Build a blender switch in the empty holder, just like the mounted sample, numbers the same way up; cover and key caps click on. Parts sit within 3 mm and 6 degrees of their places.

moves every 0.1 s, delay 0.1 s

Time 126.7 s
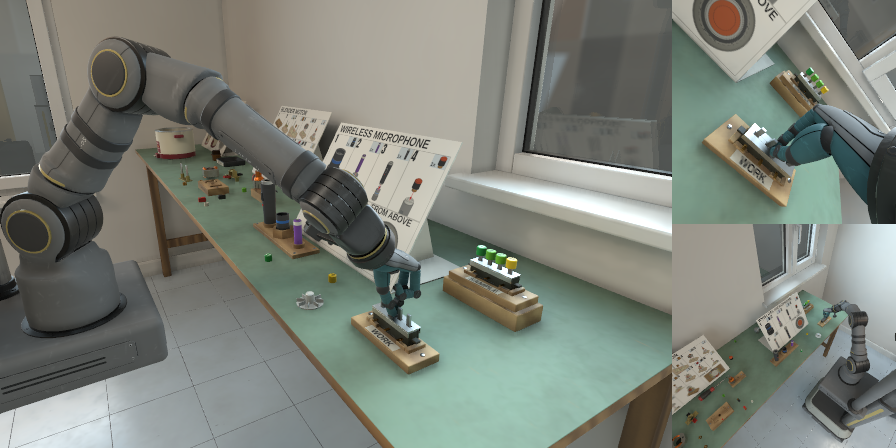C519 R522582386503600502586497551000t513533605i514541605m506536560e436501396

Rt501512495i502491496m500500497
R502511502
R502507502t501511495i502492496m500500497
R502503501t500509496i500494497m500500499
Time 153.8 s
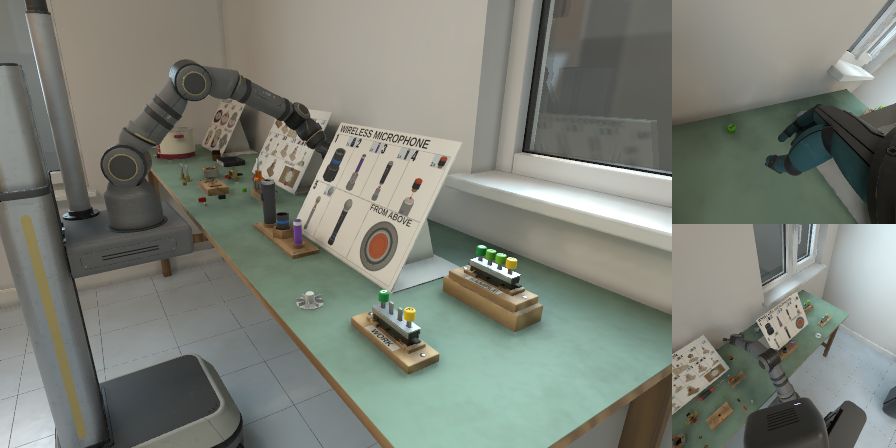C519 R507574570519595523582498443014t512521605i513558605m505537562e416510532

R533529523502510497500
R520525513501506498500
R509516506
hold
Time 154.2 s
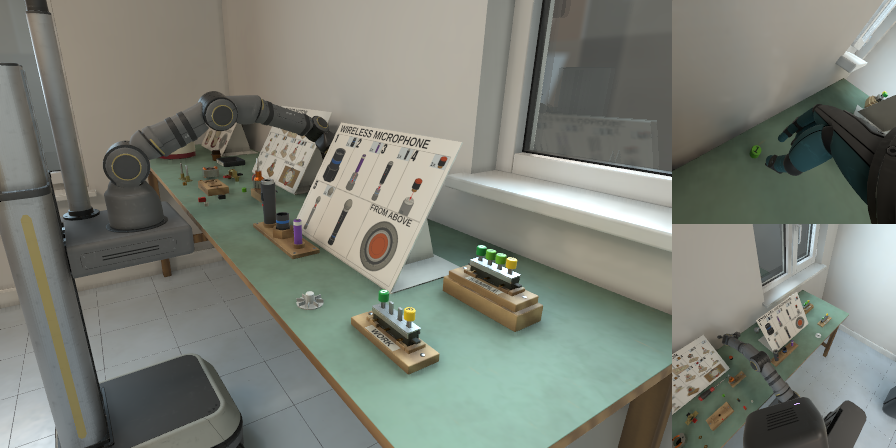C519 R518583577523594523575498434014t512521605i513558605m505537562e422523538

R501503501
hold
hold
hold
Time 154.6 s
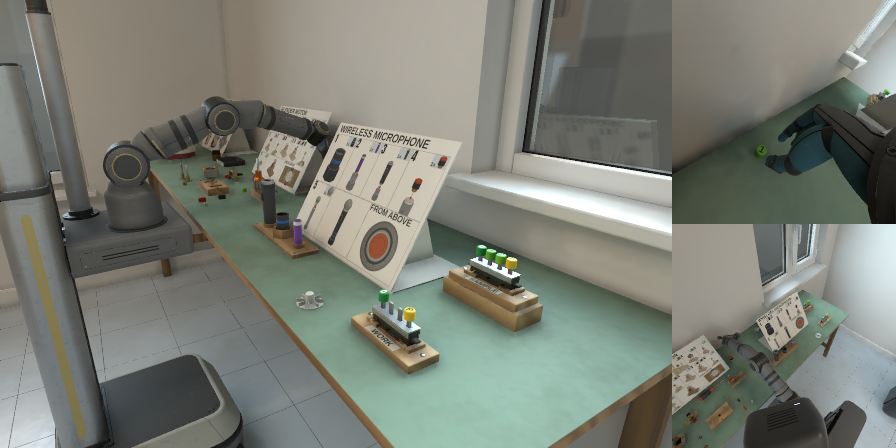C519 R518585578525594523575497434014t512521605i513558605m505537562e422525539

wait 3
R504503503
R508507506501501499500
R509513508
R508518507t500504500i499497500
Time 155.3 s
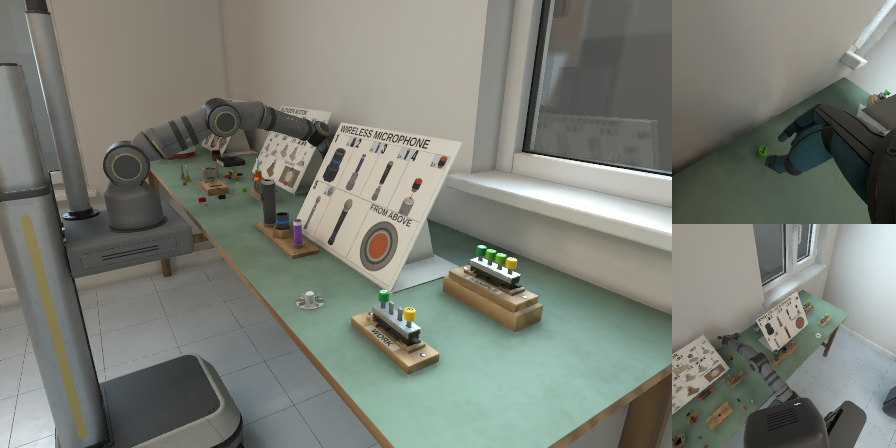C519 R520586579525594524574497433014t512521605i513558605m505537562e423529541

R505517505t500506500i499495500
R503514503i500495500
R501509501t500505500i501494500
Rt500505500i501494500
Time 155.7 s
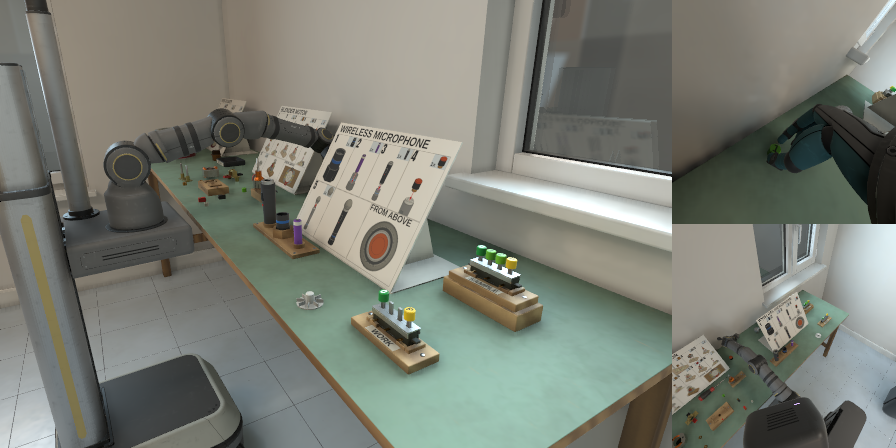C519 R521591581525594524574497433008t512525605i513555605m505537562e424534542

Rt500503500i500496500
Rt500504499i500496499m500500499
Rm500500497
Ri501496498
Rm500500497
Rm500500497
hold
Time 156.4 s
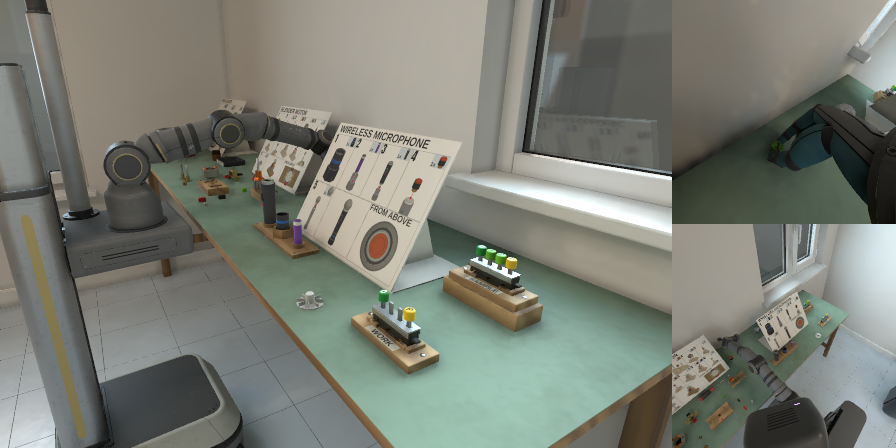C519 R521592581526594524574497433005t513527605i513552605m505537558e424534542

hold
R499489499
R497477496
R488463488500497500500
R477454479500494500500
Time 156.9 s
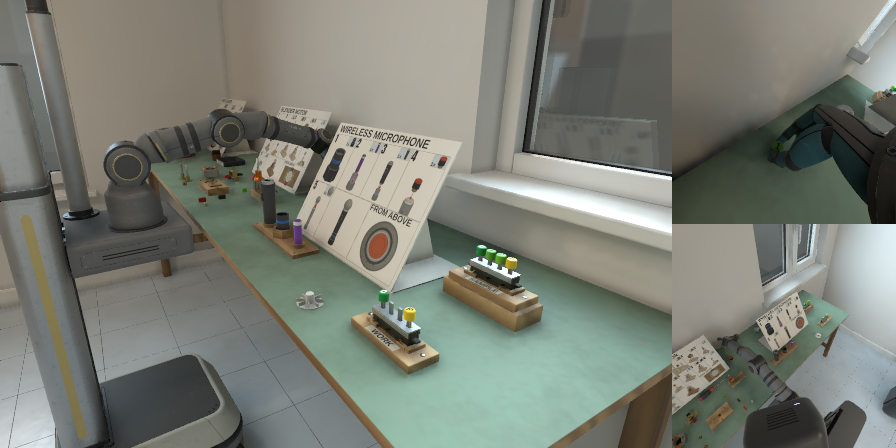C519 R521590581526594524574497433005t513527605i513552605m505537557e424532542

R464451469500491500500e470423462
R456450461500489500500
R451451458500487501500
R450451457500486501500
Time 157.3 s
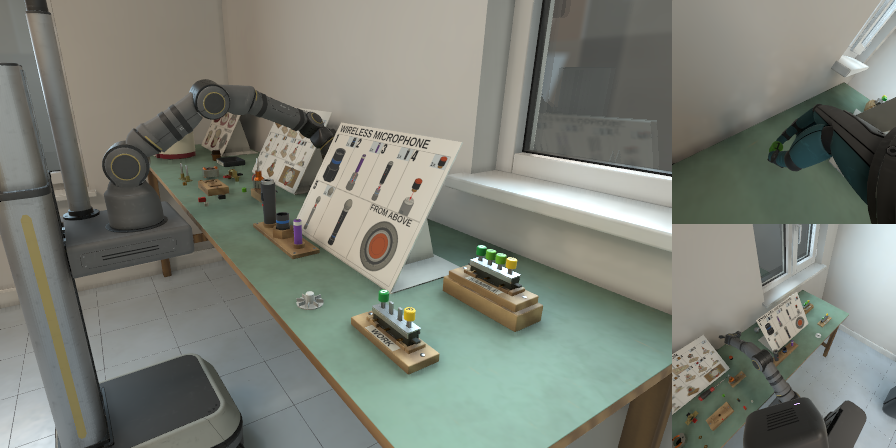C519 R512575573524593526579497439005t512527605i513552605m505537557e416511532

R450452457499485501500
R451452457499484501500
R451452457499482501500
R451452457500481501500
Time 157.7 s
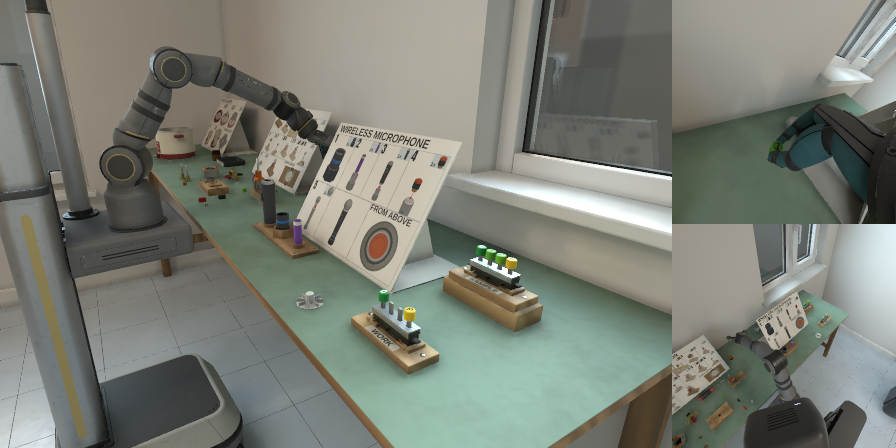C519 R495558558519594530589497454005t512527605i513552605m505537557e393491517

R453453458500481501500
R456456461500482501500
R464462468500485500500
R472469475500487500500t501504498i500497499
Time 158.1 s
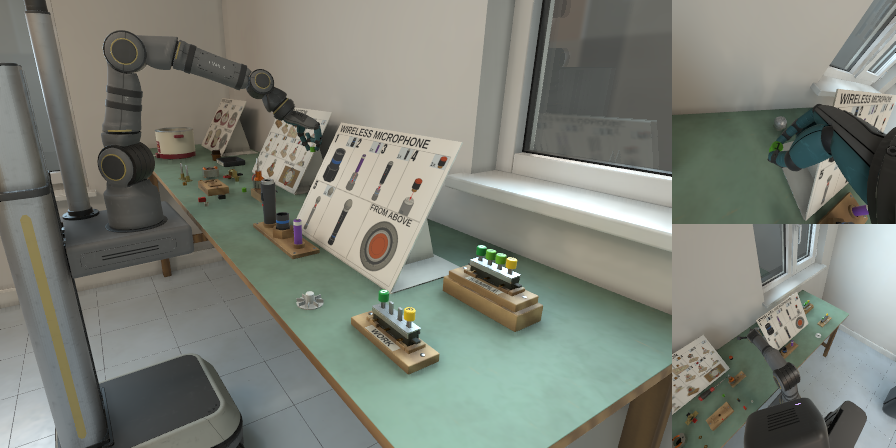C519 R480544544512594533596497472005t512527605i513552605m505537557e372486516

R483480485
R491489492
hold
hold
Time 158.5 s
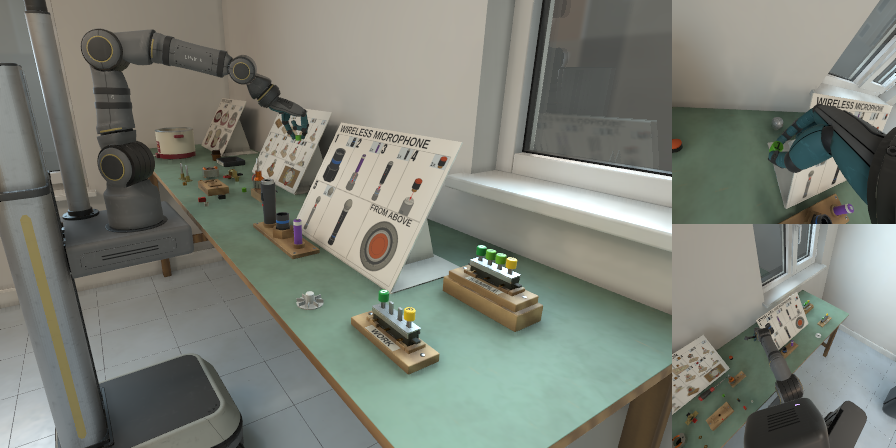C519 R474538539510594534598497481005t513527604i513552605m505537557e366486516

hold
hold
B500497500
B500489500
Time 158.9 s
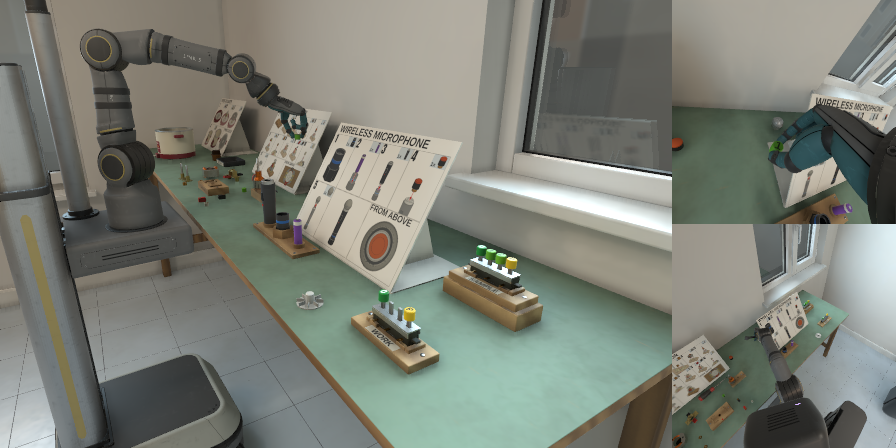C519 R473538539509594534598497481005t513527604i513552605m505537557e366486516

B500477500
B499464500
B499453499
B499444499
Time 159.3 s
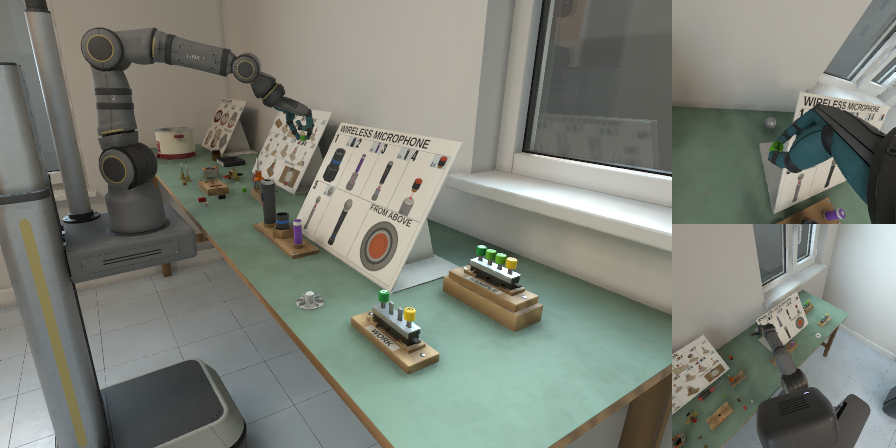C519 R480538528509594534598497481005t513527604i513552605m505537557e373486505

B499437499
B499432500
B499431500
B499432499
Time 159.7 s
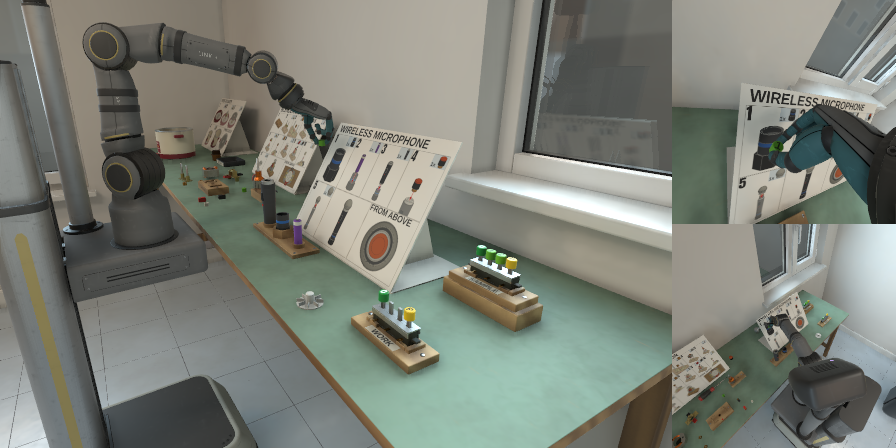C519 R493538508509594534598497481005t513527604i513552605m505537557e383486488

B499435499
B499441499
B499449500
B500459500
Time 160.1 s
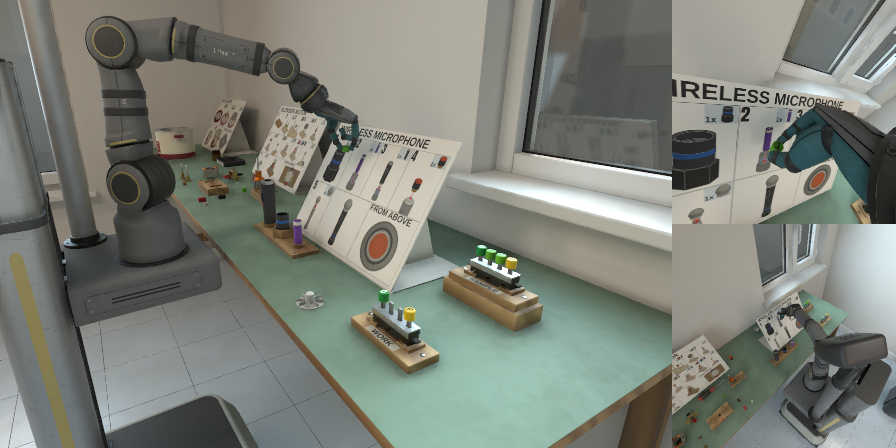C519 R508538484509594534598497481005t513527604i513552605m505537557e400486461

B500471500
B500484500
hold
hold
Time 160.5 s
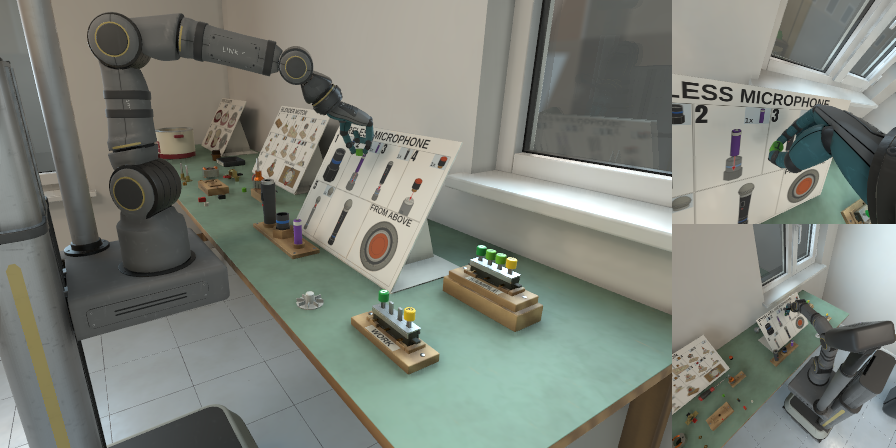C519 R512538477509594534598497481005t513527604i513552605m505537557e404486455

hold
R501500500
hold
hold
R502504489500497500500
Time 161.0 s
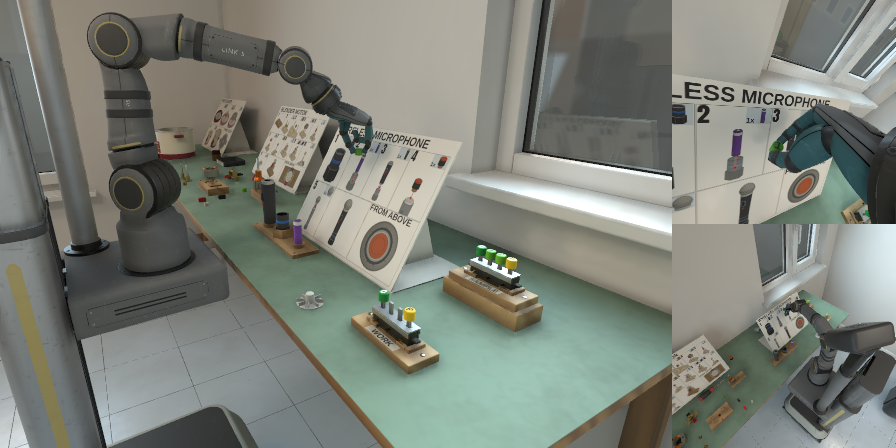C519 R512538477509594534598497481005t513527604i513552605m505537557e404486455

R503509476500494500500
R505516457500489500500
R506521443500485500500
R508525432500482500500
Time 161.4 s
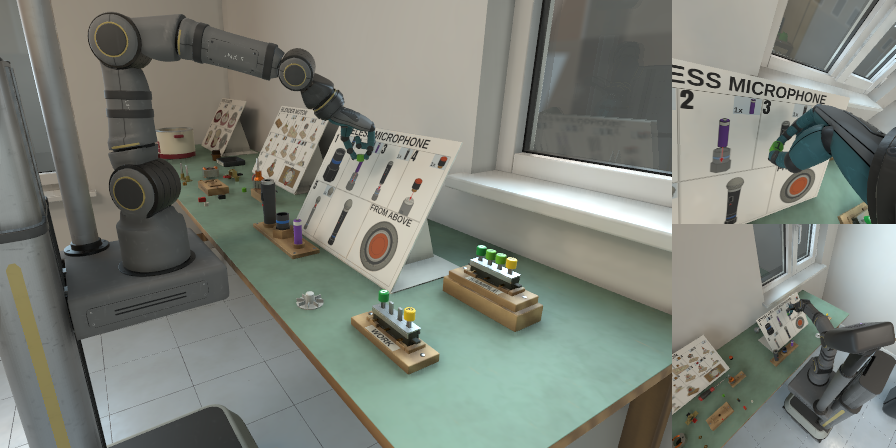C519 R513542467506594534599497490005t513527604i513552605m505537557e407486453

R509527426500480500500
R509527422500480499500
R509528421500480499500
R508528421500481499500
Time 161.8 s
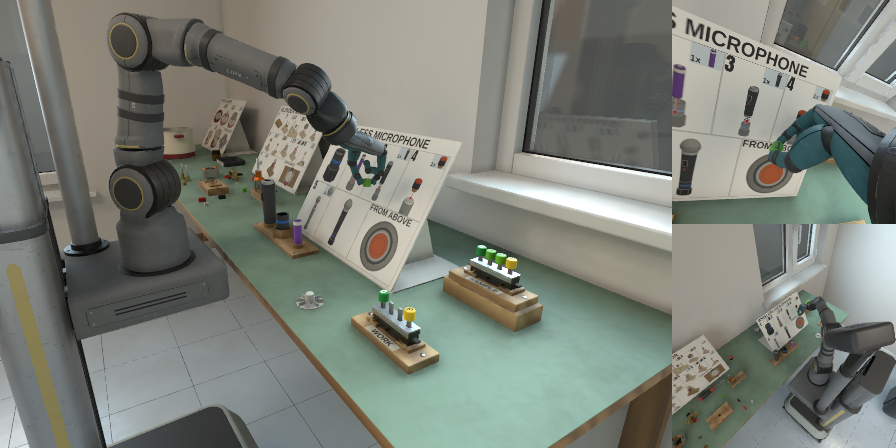C519 R515549446499594535600498509005t513527604i513552605m505537557e416486449

R508529421500481499500
R508529422500482499500
R508529422500483499500
R508529422500485500500
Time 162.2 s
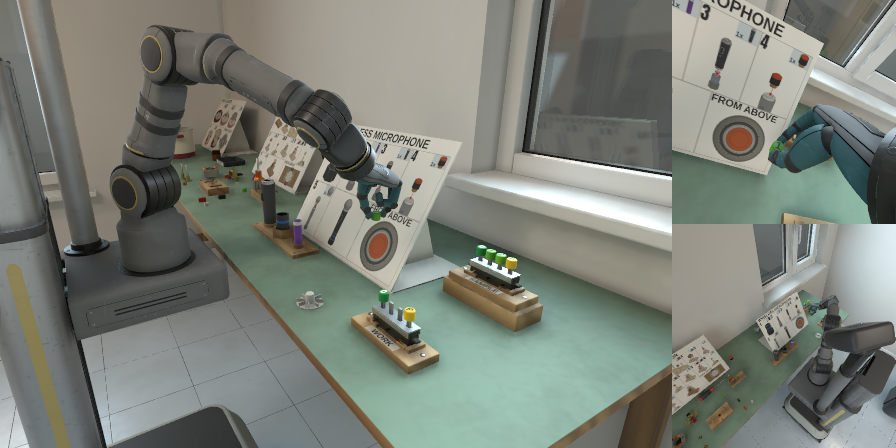C519 R518559418492593535595497531005t513527604i513552605m505537557e437495435

R507529423499486500500
R506530429499488500500
R506530438499490500500
R504528455
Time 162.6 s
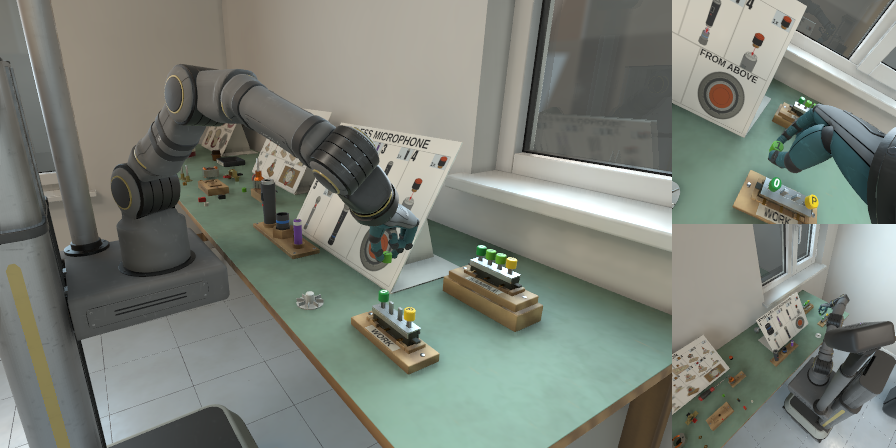C519 R520568395487594533590497544005t513527604i513552605m505537557e449513419

R503525472500496499500
R501516487
Rt501503500i501496499
hold
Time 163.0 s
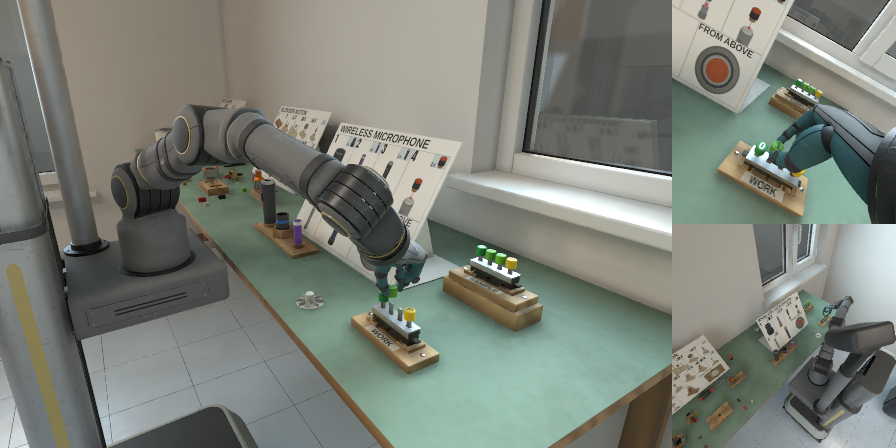C519 R521575388486594532588497548005t513527604i513552605m505537557e452522413

hold
hold
hold
hold
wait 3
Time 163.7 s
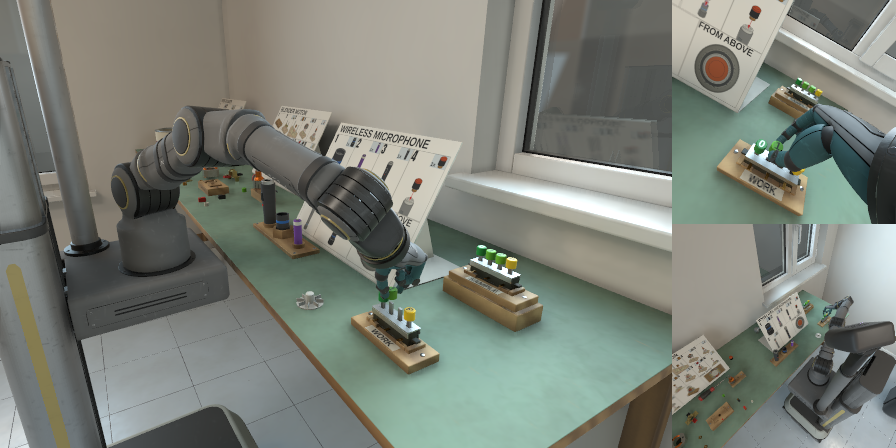C519 R521575388486594532588496548005t513527605i513552605m505537557e452522413

hold
R500502500500501501500
R500504500500502502500
hold
R501504500
R501503500
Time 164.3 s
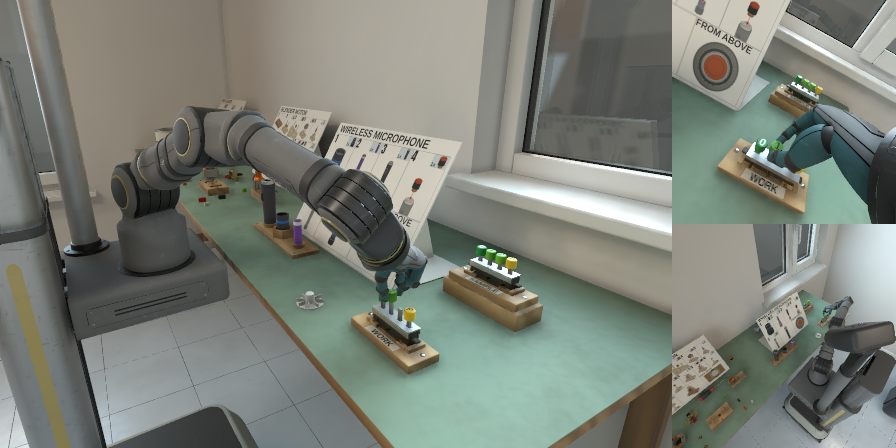C519 R521576388485593533589498546005t513527605i513552605m505537557e452523413

R501503500
R500503501
R500504501
R500504501
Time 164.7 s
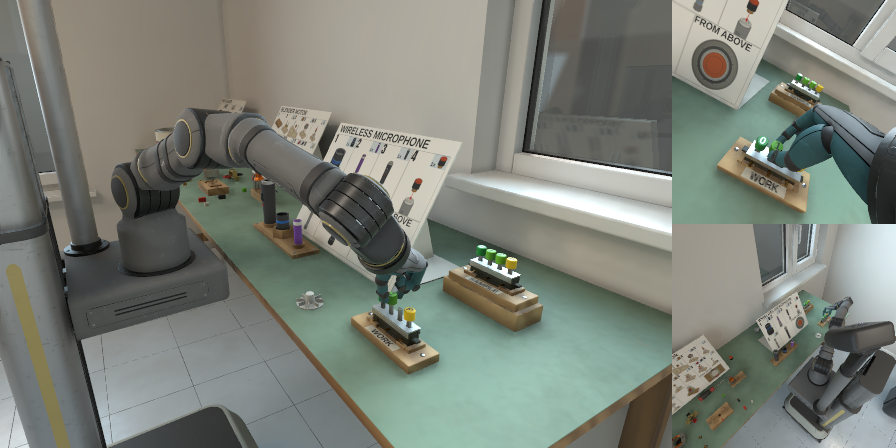C519 R521577388485593533589498546005t513527605i513552605m505537557e452523413

R500504501
hold
R500502500
hold
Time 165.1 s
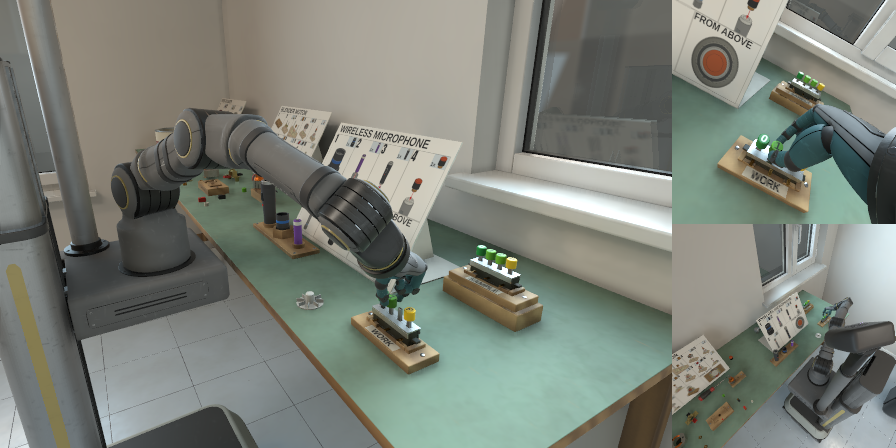C519 R521578388485593533589498546005t513527605i513552605m505537557e452523413

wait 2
Rt500503499i500497499
Rt500501500i500499500
Rt500499500i500501500
Rt500498500i500502500
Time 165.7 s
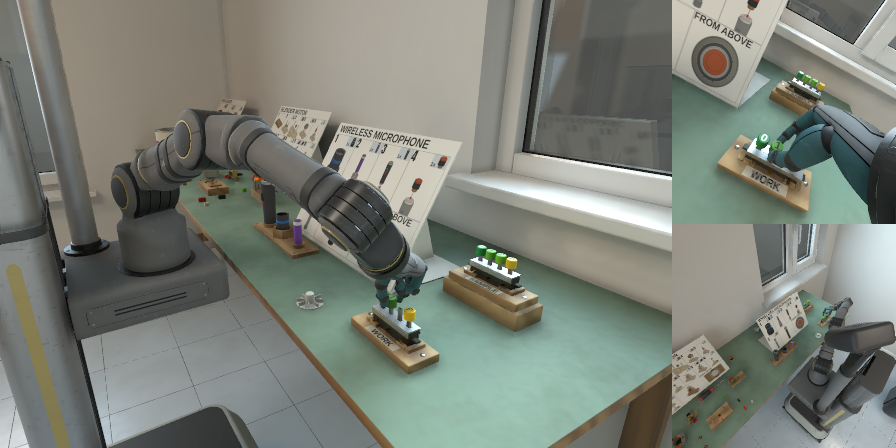C519 R521578387485593533589498546006t513527605i513552605m505537557e452524413

Rt500498500i500502500
Rt500497500i500503500
Rt500496500m500500501
Rm500499503
R500497501
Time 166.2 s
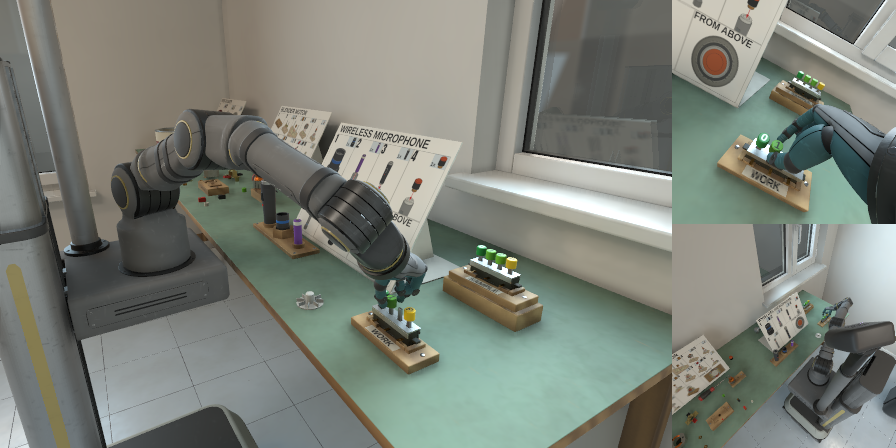C519 R521579387485593533589498546010t513523605i513555605m505537558e452524413

R501486503i500501500m500499503
R501473506i499501500m500500502
R504456519
R506445533499499499500t500499500i500501500m500501501
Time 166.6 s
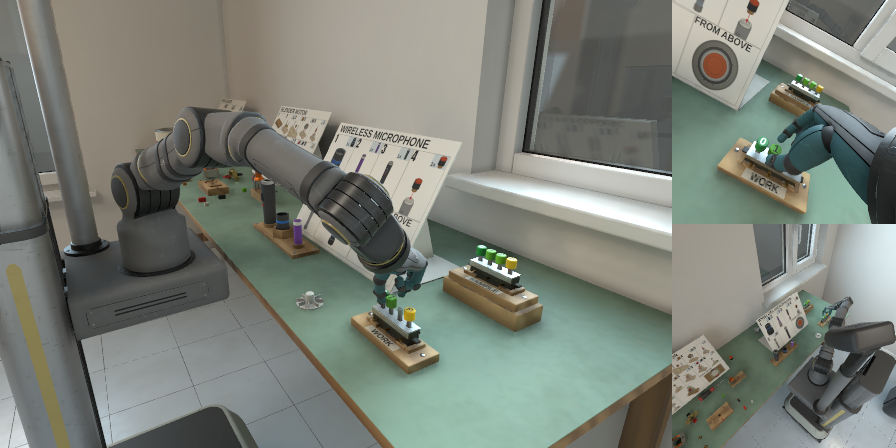C519 R521574388485593533589498546012t513521605i513557605m505536561e451521414

R509439548i500501500
R510437558498498499500
R511438563498498499500
R511438565498498499500
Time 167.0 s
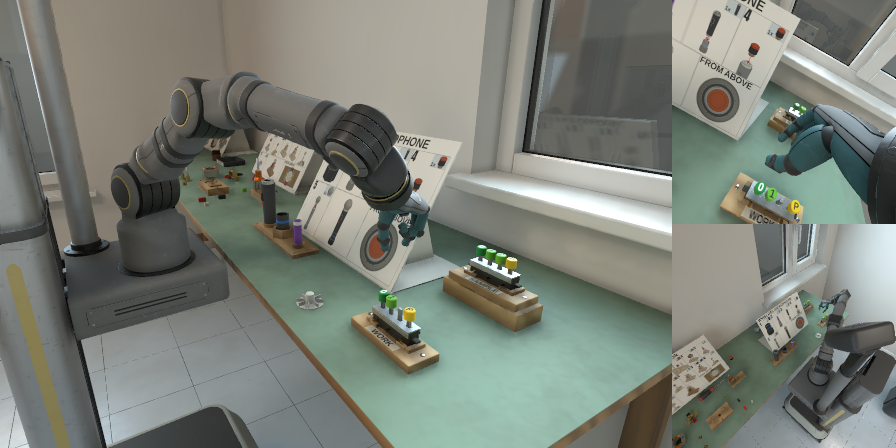C519 R523558400486594531588498547014t513521604i513558605m505537562e449511421

R509440568498497499500
R506443570498497499500
R500449574498497498500
R494457578498497498500
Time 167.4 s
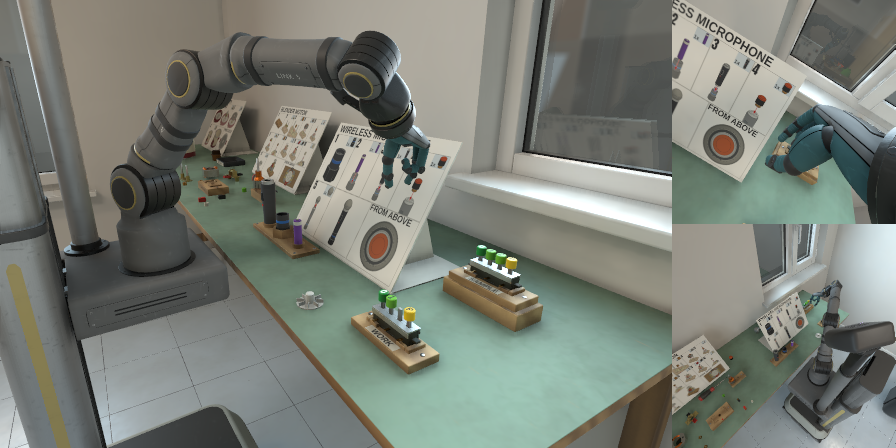C519 R526539421486595528587498549014t513521604i513558605m505537562e445501433

R486466581498497498500
R479474583498497498500
R473483584498497498500
R468490583498497498500
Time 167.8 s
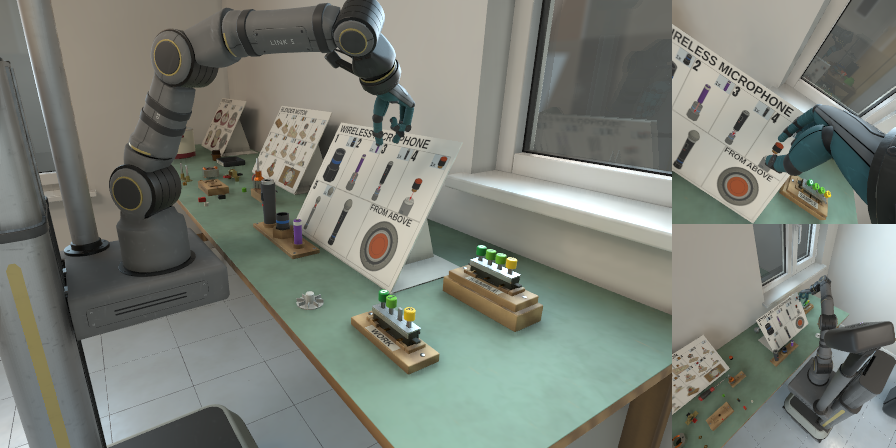C519 R523527446488596526585497552014t513521604i513558605m505537562e435493443

R465495583497496498500
R464498583497496498500
R463499583497496498500
R464499582497496498500
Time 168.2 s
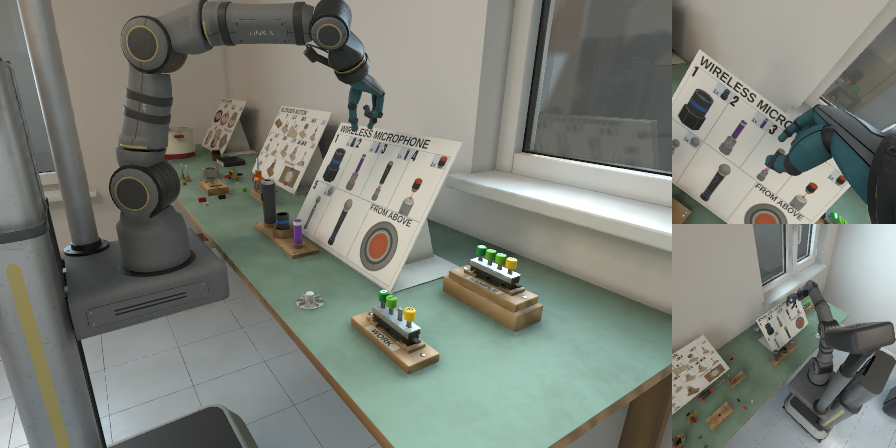C519 R511524475489597522583497555014t513521604i513558605m505537562e417486451

R463499582497496498500
R464499582497496498500
R463500582497496498500
R463500582498496498500
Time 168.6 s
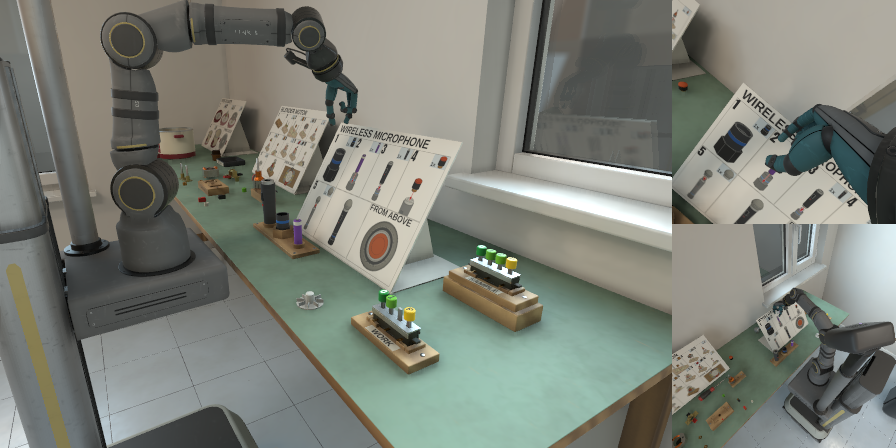C519 R499524501491598518581497559014t513521604i513558605m505537562e409486453

R463499582498496497500
R463499582498497497500
R463499582498497497500
R464499583498497497500
